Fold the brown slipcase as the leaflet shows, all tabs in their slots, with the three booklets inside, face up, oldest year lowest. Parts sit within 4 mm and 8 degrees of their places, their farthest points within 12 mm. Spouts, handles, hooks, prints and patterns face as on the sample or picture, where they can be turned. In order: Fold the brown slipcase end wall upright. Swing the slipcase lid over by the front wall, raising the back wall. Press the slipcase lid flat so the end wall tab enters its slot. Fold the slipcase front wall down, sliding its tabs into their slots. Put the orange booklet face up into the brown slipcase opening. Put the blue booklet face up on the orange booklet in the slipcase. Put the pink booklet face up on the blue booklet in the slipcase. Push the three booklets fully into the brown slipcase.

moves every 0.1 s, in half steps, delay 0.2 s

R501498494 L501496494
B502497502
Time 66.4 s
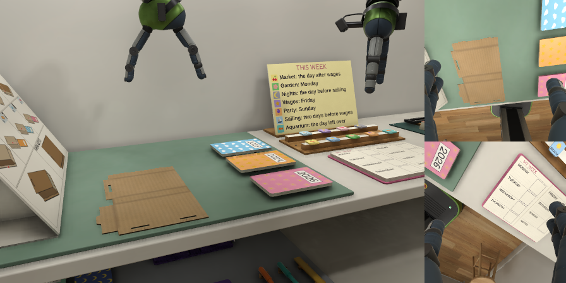C517 R585524429500600500546500589126t500425646i512574647m488574647e603445361 L476518429500600502599500512126t500575645i512426647m488426647e482439344

B507489509
B515478518
R506500501 B523468527
B530460533
B535453539
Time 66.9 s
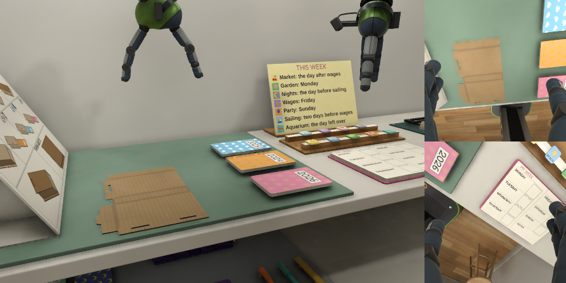C517 R583523433500600500543499590126t500425646i512574647m488574647e604444366 L474518429500600502599500516126t500575645i512426647m488426647e483439346

B538448542
B539447544
B538448544
B536452542
B532456537
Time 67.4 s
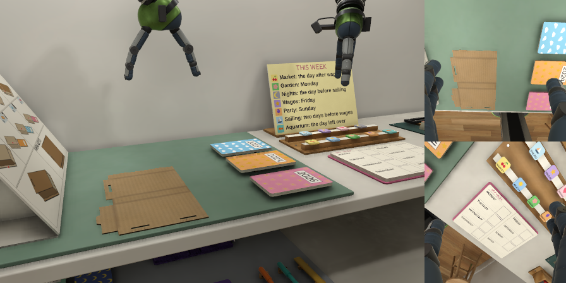C517 R580524460500600500530500595126t500425646i512574647m488574647e609444394 L473518440499600501595500530126t500575645i512426647m488426647e492439357

B527464530
B520472523
B512483515
hold
hold
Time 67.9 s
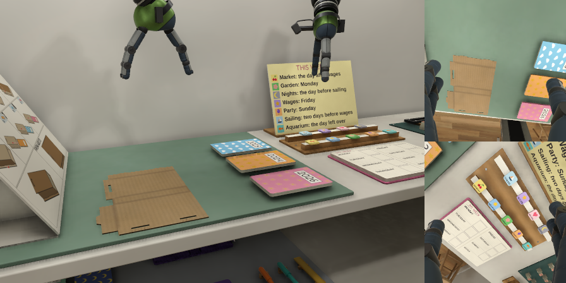C517 R573525479500600499519501598126t500425646i512574647m488574647e610445418 L469518447499600501591500540126t500575645i512426647m488426647e499440367

hold
R500494493
hold
hold
hold
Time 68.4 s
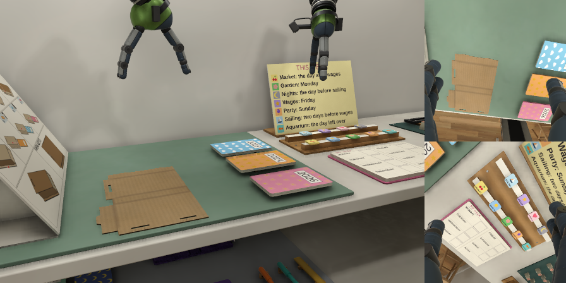C517 R572523478500600500518500598126t500425646i512574647m488574647e610445419 L468518445499600502591500541126t500575645i512426647m488426647e499440367

hold
hold
hold
hold
hold
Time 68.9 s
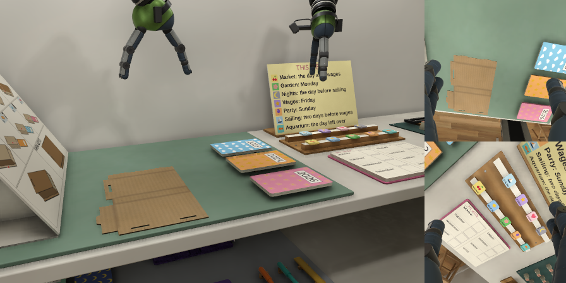C517 R572524479500600500518500598126t500425646i512574647m488574647e610444420 L469518447499600501591500541126t500575645i512426647m488426647e499439368

L503498498
hold
R499498496t500505500i500495500m500495500 L503498493t500495500i500505500m500505500
R483498490501500502500 L500498486503498500500t500488500i500512500m500512500
R461498484502500503500 L497500472508496501500t500488500i500512500m500512500
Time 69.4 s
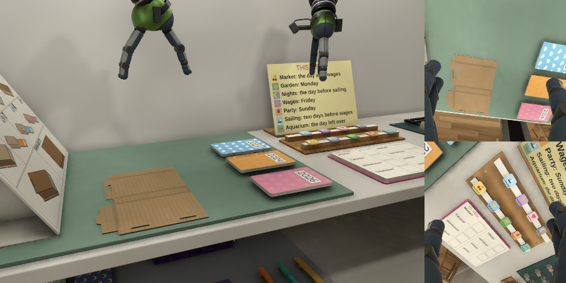C517 R572524479500600500518500598126t500425646i512574647m488574647e610444420 L469518446499600501591500541126t500575645i512426647m488426647e499439368

R428500475503500508500t500503501i500498501m500498501 L493502456514492502500t500489500i500511500m500511500
R400500466505500511500t500513503i500490502m500490502 L489504439518488502500t500489500i500511500m500511500
R380502453507500517500t500505501i500497501m500497501 L482506424522484504500t500489500i500511500m500511500
R371502437508500521500t500511502i500491502m500491502 L479508412527482503500t500489500i500511500m500511500
R376504419510500527500t500495498i500504498m500504498 L477510403530480503500t500489500i500511500m500511500
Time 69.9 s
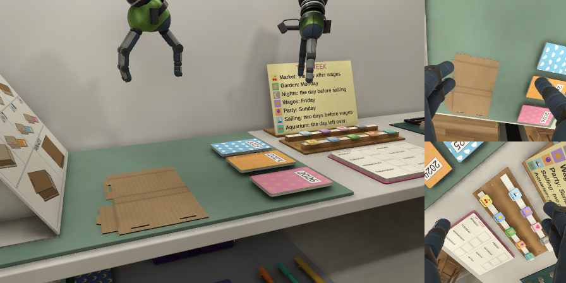C517 R561524476496600502518499598111t500436648i512564648m488564648e606443419 L467519440498600508589498545097t500558646i512443647m488443647e502450359

R387502404513502532500t500493498 L478510397530480503500t500489500i500511500m500511500
R400504387515502538500 L478510397528480502500t500489500i500511500m500511500
R412502376516502543500 L478510397526478501500t500489500i500512500m500512500
R420502371517500544500 L478510397524478500500t500488500i500512500m500512500
R423504368518500546500 L477512399522478499500t500492500i500507500m500507500
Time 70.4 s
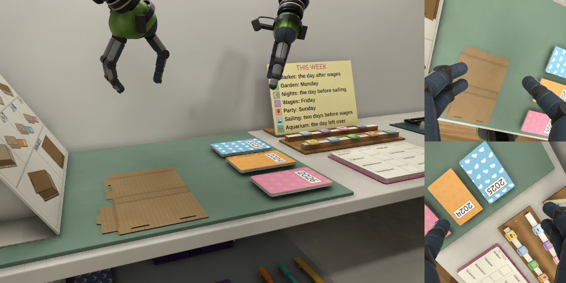C517 R539525463481598508519495598116t500433646i512566647m488566647e603454405 L463521425495597525584491554068t500543646i512458647m488458647e510467337

R425504367518500546500 L476512401519478496500t500490498i500507499m500507499
R425506367517502547500 L476512404515478494500t500496500i500504500m500504500
R425506367517502547500 L476512404514480492500t500490498i500508499m500508499
R426506366517500547500 L476510404510480490500t500481494i500516496m500516496
R426506366519500548500 L477510406510480490500t500495499i500504499m500504499
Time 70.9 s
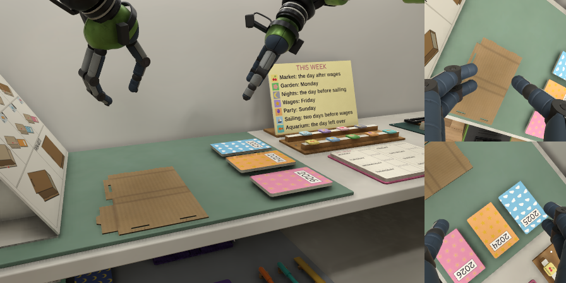C517 R521526436451585521522489597118t500431646i512567646m488567646e612470382 L457523404492592538574480565042t500529645i512470647m488470647e518475321

R427508368519500548500 L478510407509480489500t500506502i500497501m500497501
R428508372518502546500 L480510414507482490500
R434510380516502543500 L481508422506484491500t500508502
R446508401513500535500 L486508439504486492500
R461506425510500527500 L490506455503490493500
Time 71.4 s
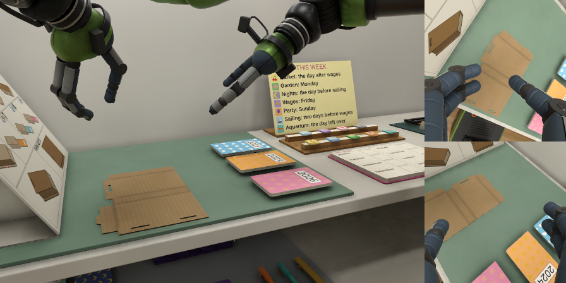C517 R505527411429563530527485595118t500431646i512567646m488567646e621477365 L452525387493590543563471572036t500527645i512474646m488474646e523477313

R477504455 L496502473
hold
R499500491 L501498494500498500500
hold
L503498498
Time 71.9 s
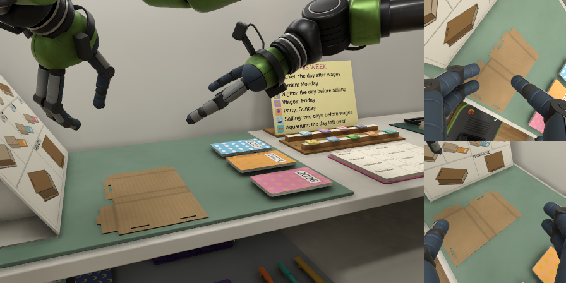C517 R498528399421551534530484594118t500431646i512567646m488567646e624478361 L450526380494589544558467574039t500529646i512473647m488473647e524477310

hold
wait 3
R503496498 L504496499
hold
hold
hold
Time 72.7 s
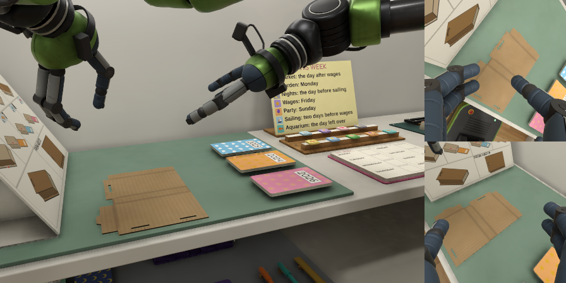C517 R498528399420551533529484594118t500431646i512567646m488567646e624478360 L450526379493589544558467575039t500529646i512473647m488473647e524478310

L503498498
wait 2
R503502500 L502502499
R503514500e498514501 L503512500e498514501
R503530500e498532501 L503530500e498532501
R502548499e498548501 L504548499e498548501
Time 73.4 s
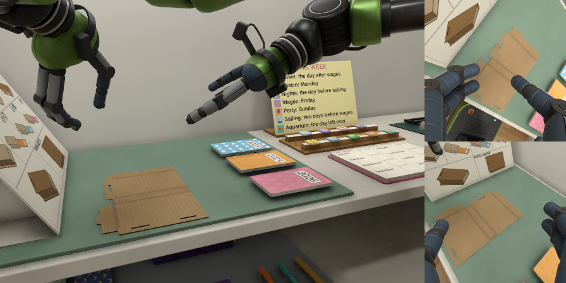C517 R498528399420551533529484594118t500431646i512567646m488567646e624478360 L451527379493589544558467575039t500529646i512473647m488473647e525478310

R502564499e498556501 L503564498e498556501
R502566499e497558502 L502566499e498558501
R503564498e498558501 L502564499e498558501
R503558498e500558500 L502558499e498558501
R504556499e500558500 L504554499e498558501
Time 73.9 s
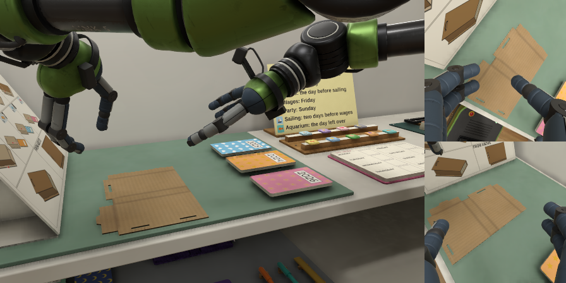C517 R498539399420551533529484594118t500431646i512567646m488567646e624486361 L451537379493589544558467575039t500529646i512473647m488473647e525486310

R504556499e498558501 L504556499e498558501
R503556500e498558501 L504556499e498558501
R502558499e498558501 L502558499e498558501
R502556499e498558501 L502556499e498558501
R502550499e500558500 L502550499e498558501
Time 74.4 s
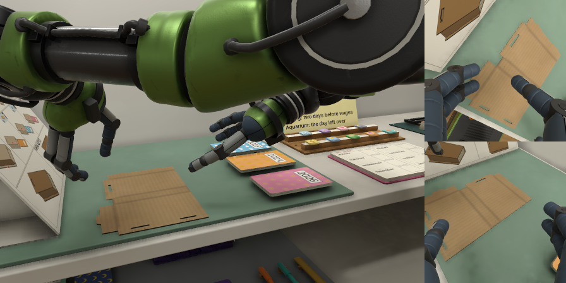C517 R499550399420551533529484594118t500431646i512567646m488567646e624497361 L451548379493589544558467575039t500529646i512473647m488473647e525497310

R502538499e502556499 L502536499e500554500
hold
L503508500
hold
hold
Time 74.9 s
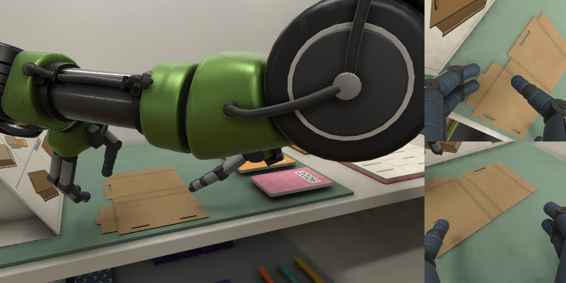C517 R498558399420551533529484594118t500431646i512567646m488567646e624507360 L451556379493589544558467575039t500529646i512473647m488473647e525507310

R503504500
R500520500
R497538502503500500500 L503500500
R494548499 L503502500
R494548499
R496542498
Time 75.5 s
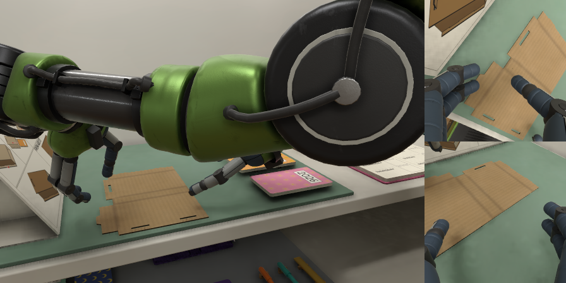C517 R498561399420550533529484594118t500431646i512567646m488567646e623508361 L451556379493589544558467575039t500529646i512473647m488473647e525508310

R499536498 L503500500
R502530499
R504528499
R504528499
hold
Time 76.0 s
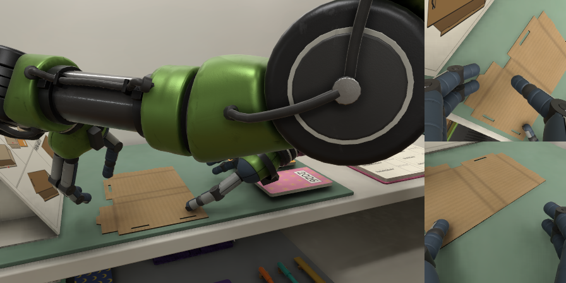C517 R497567399420549533529484594118t500431646i512567646m488567646e620507362 L451557380493589544558467575039t500529646i512473647m488473647e524508310

R503524498505500494500t500501500
Rt500501500
R505522497
hold
hold
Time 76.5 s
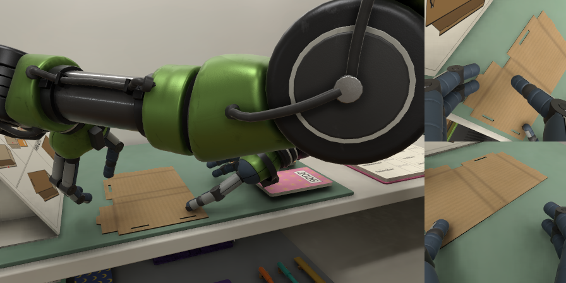C517 R497568399419549531529488595118t500431645i512567646m488567646e619507363 L451557380493589544558467575039t500529646i512473647m488473647e524508310

hold
L500500500
hold
L498500501
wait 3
L502522499
L503542500
Rt500500501 L504554502
L504552502
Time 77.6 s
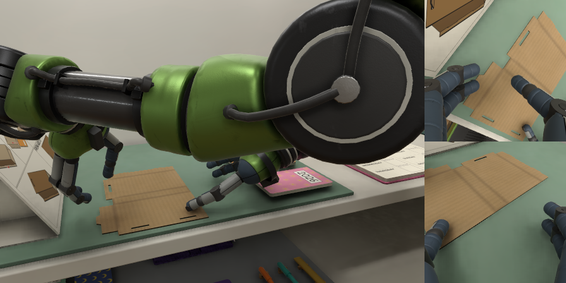C517 R497568399419549531530488595118t500431645i512567646m488567646e619507363 L451557380493589544558467575039t500529646i512473647m488473647e524508310

L504540502
L506528501
L508516501
L512508503
L519506506
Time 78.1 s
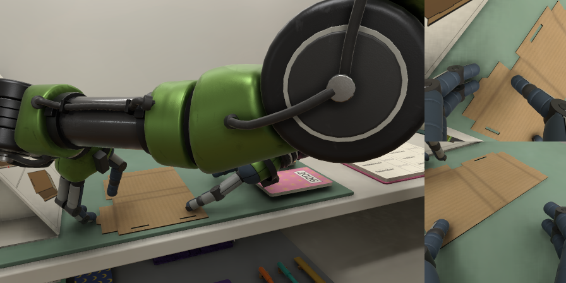C517 R497568399419549531529488595118t500431646i512567646m488567646e619507363 L451566380493589544558467575039t500529646i512473647m488473647e524508310

L522504506
L522504506m500500501
L520504503
L517504500m500504500
L514504500
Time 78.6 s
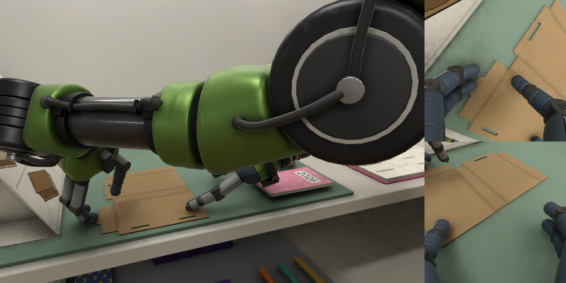C517 R497568399419549531529488595118t500432646i512567646m488567646e619507363 L453566381492589544559468575041t500529646i512473647m488469647e525508310

L513504498m500507499
Rt500500499 L513502498m500509499
L513500498m500510498
L512498499m500512498
L510494497m500513498
L512492499m500515497
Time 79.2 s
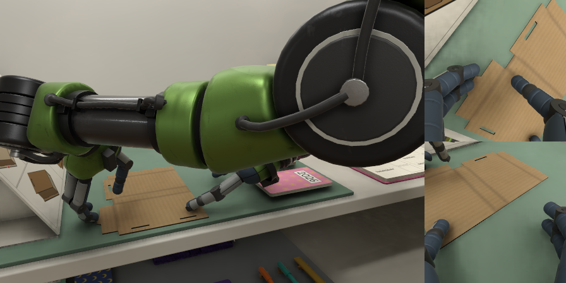C517 R497568399419549531529488595118t500432645i512567646m488567646e619507363 L454565382492589544559469574043t500529646i512473647m488466648e526508310

Rt500500501 L512486499m500516497
L516484501m500517496
L518482502m500519496
L522482504m500520495
Rt500499500 L522484504m500521495
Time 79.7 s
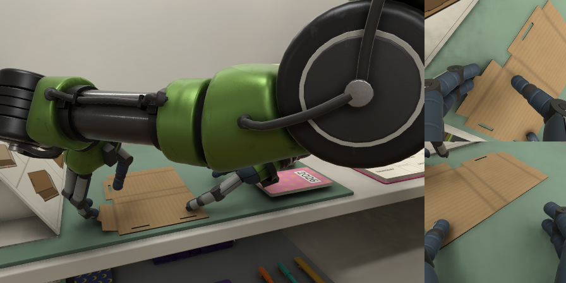C517 R497568399419549531529488595118t500432645i512567646m488567646e619507363 L454563382492589544559468574043t500529646i512473647m488465648e526508310

L521486502m500521494
L512486499m500521495
L499488498
L477496495m500502501
L466508490m500489503
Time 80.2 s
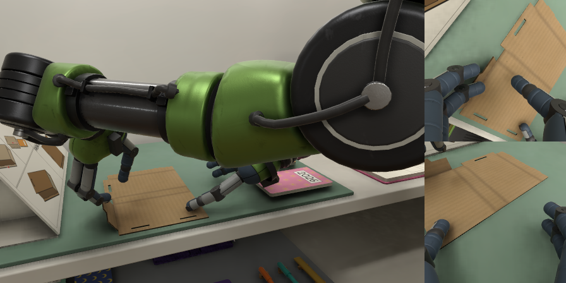C517 R497568399419549531529488595118t500432645i512567646m488567646e619507363 L457560382493590544559468575033t500529646i512473647m488484643e528509309

L469526488m500486504
Rt500500501 L481538491
L494538495
L504534499
L516522506
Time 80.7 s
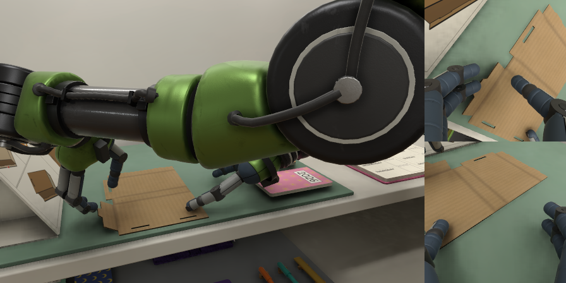C517 R497568399419549531530488595119t500431646i512567646m488567646e619507363 L452563381493589544558467575038t500529646i512473647m488474646e525508310

L526510509m500499500
L531496510
L533484511
L531478512
Rt500500499 L533478511
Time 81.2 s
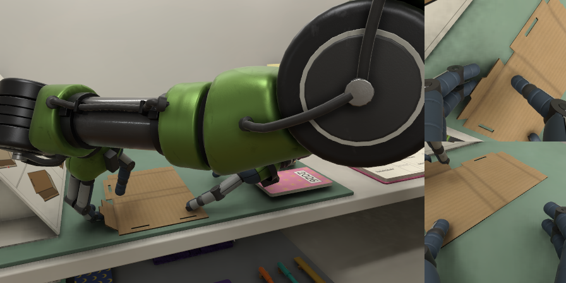C517 R497568399419549531529488595118t500431646i512567646m488567646e619507363 L455566382493589544558468575040t500529646i512473647m488472647e526508310

L534482513
L535490512m500504499
L533500511m500505499
L529508509m500506499
L522514506m500507499
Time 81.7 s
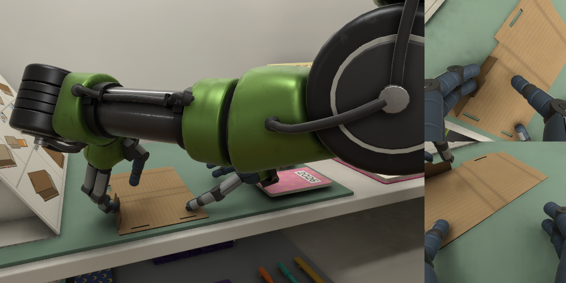C517 R497568399419549531529488595118t500431645i512567646m488567646e619507363 L461563384493589544558468575041t500529646i512473647m488469647e531509308

Rt500500501 L515516504
L507512503m500505499
hold
hold
Lm500501500
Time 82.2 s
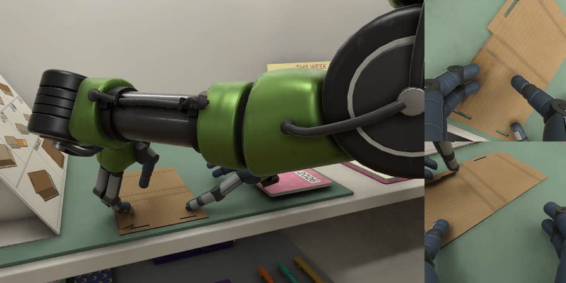C517 R497568399419549531530488595118t500431645i512567646m488567646e619507363 L465564385493589544558468575038t500529646i512473647m488474646e534509307

hold
hold
L499486508m500500501
L496470518
L491456539494498499500m500499500
L488452555487494499500m500499500
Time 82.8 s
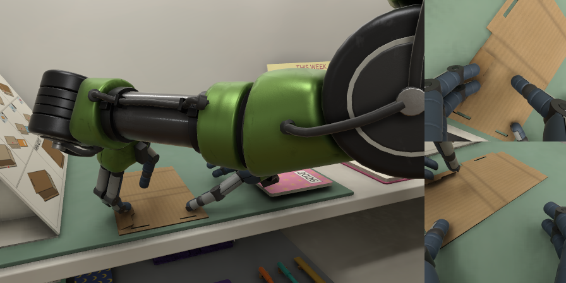C517 R497568399419549531530488595118t500431646i512567646m488567646e619507363 L465564385493589544558468575038t500529646i512473647m488474646e534509307

L486466577476488497500
L486482591466484497500m500499500
L487498603459480495500m500499500
Rt500501500 L488504607457478494500
L488506610455478495500
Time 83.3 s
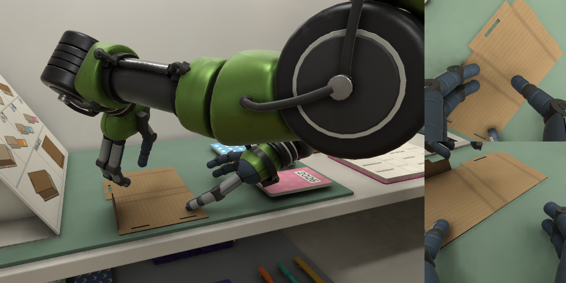C517 R497568399419549531530488595118t500431646i512567646m488567646e619507363 L462558397492595532553477582039t500529646i512473647m488473647e528508313

L489506611455478495500
L487508613455478495500
L489510609458478496500
L490524589466482497500
L493538562477488499500
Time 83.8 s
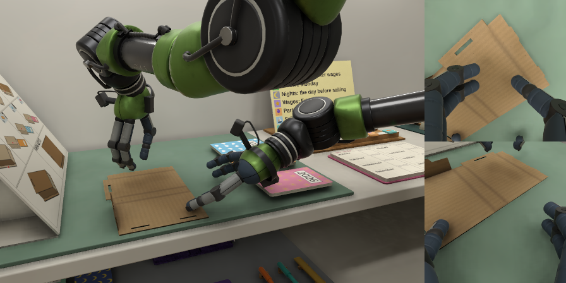C517 R497568399419549531530488595118t500431645i512567646m488567646e619507363 L460560418494600501540502592039t500529646i512473647m488473647e514500333

Rt500501501 L498546531487494499500
L500546510
L502536499
L503526493
L505516489
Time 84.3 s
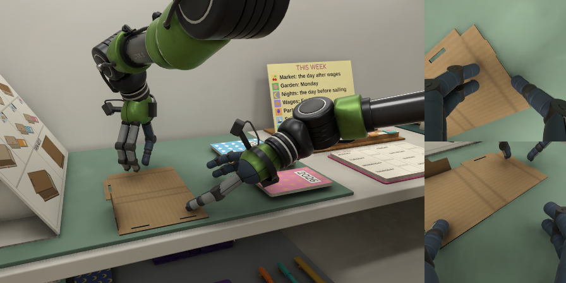C517 R497568399419549531530488595119t500431645i512567646m488567646e619507363 L459566427495599487534514593039t500529646i512473647m488473647e506489351

L507510483
L508508480
L506506478
L504504482
L503502488
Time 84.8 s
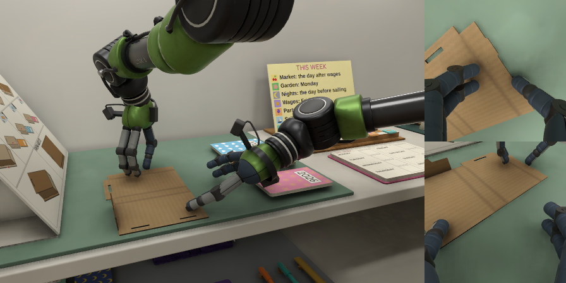C517 R497568399419549531530488595118t500431646i512567646m488567646e619507363 L460568426495599488534513593040t500529645i512473647m488473647e506490350

L503500490
L504498492t500497500
Rt500502501 L504494492t500496500
L504490492t500495500
L504482492506502501500t500494499
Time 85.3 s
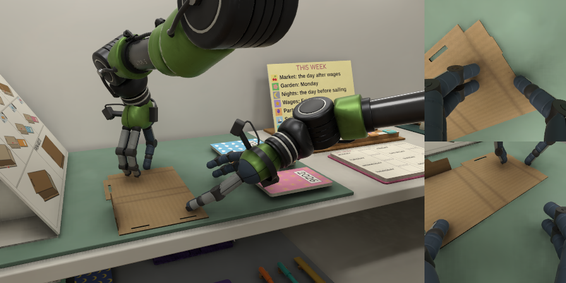C517 R497568399419549531529489595119t500431645i512567646m488567646e619507363 L460568425495599488533513593043t500532646i512473647m488473647e507491348

L505474489512502503500t500493499
L507462483523502508500
L510452476533502511500t500492499
L513446466539500514500t500492498
L515446460543500516500
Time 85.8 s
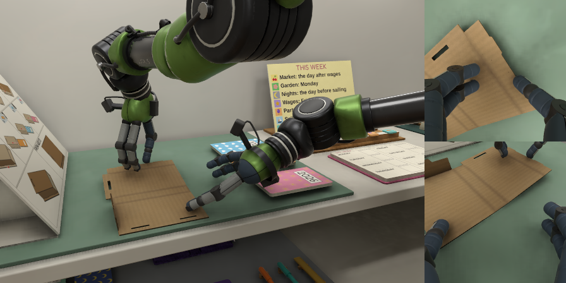C517 R497568399419549531529489595118t500431646i512567646m488567646e619507363 L460563424492600495533507594042t500531646i512473647m488473647e510494344

L518448453544502517500t500492498
L520454449544502517500t500491498
L522460445543502516500
Rt500502500 L523468442542502514500t500490498
L522474445539502514500
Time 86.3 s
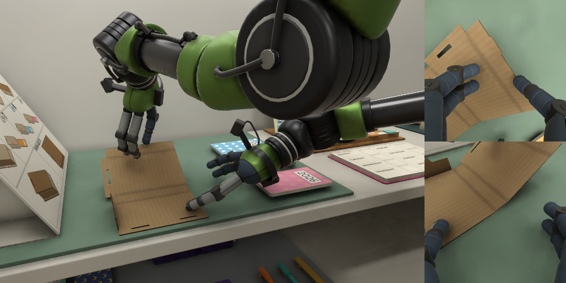C517 R497568399419549531529488595118t500431646i512567646m488567646e619507363 L462553419481595524533483593042t500531646i512473647m488473647e522505326

L518480453531502512500t500490498
L509476474515500507500
Rt500502501 L499474498496502498500t500490498
L491488521484504484500
L486506532480506475500t500497499
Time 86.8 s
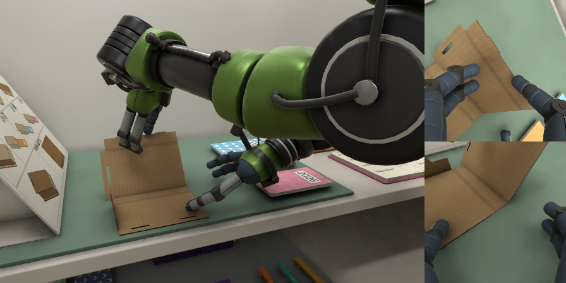C517 R497568399419549532530488595118t500432645i512567646m488567646e619507363 L465547411474586544535466587038t500528645i512473647m488473647e533509311

L488514528483506476500t500505501
Lt500507502
Lt500506501
Lt500504501
Lt500502500
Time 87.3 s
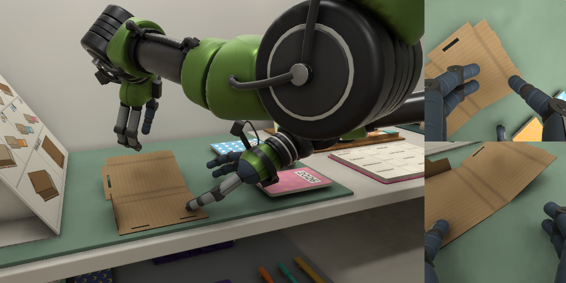C517 R497568399419549531529488595118t500432645i512567646m488567646e619507363 L463547416486592536535471589035t500525645i512473647m488473647e526507319

hold
Rt500502501 L500502503499498498500t500496500i500504500m500504500
L498506511491494494500t500495500i500505500m500505500
L496512522480488490500i500505500m500505500
L496518532471482484500t500499500i500501500m500501500
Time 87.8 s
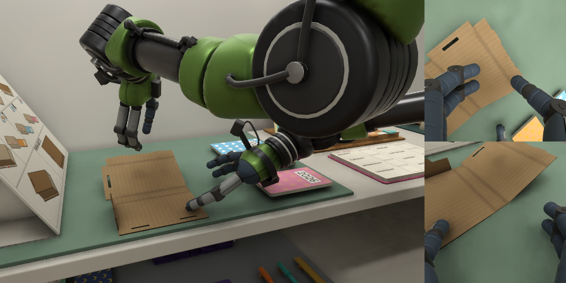C517 R497568399419549531530488595118t500432645i512567646m488567646e619507363 L463548416487593535534471589038t500528645i512473647m488473647e525507320

L495520538464478481500t500495499i500504499m500504499
L495522538462476481500t500498500i500502500m500502500
L494524536460476482500t500493498i500506499m500505499
L493526532461476484500t500501500i500499500m500499500
Rt500502502 L494528529460476485500i500499500m500499500
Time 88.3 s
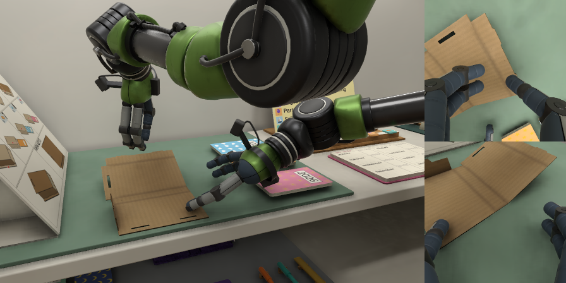C517 R497568399419549531529488595118t500431645i512567646m488567646e619507363 L463551422495599514520487597026t500522645i512479646m488479646e518503330

L494530526459476487500t500503501
L494532526459476487500t500501501
L494534526459476487500
L495534521461478491500
R503522498t500502500 L502528503469478495500
